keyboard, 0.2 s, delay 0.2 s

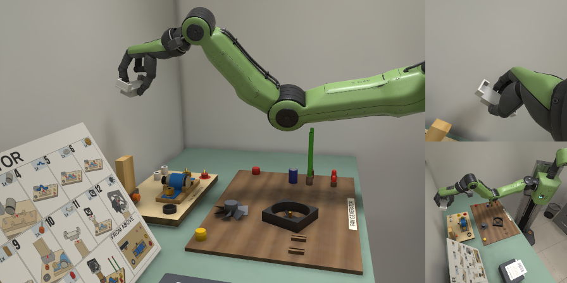R -197 121 963, -37 91 18, -84 -41 35, 25, tips 15 26 124, 24 66 125, 7 65 125, -10 42 56. Base. Camera 428, -1 27 96, 100 3 0

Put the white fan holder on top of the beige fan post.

> a8 f40 s19 k2 q2 l6 x15
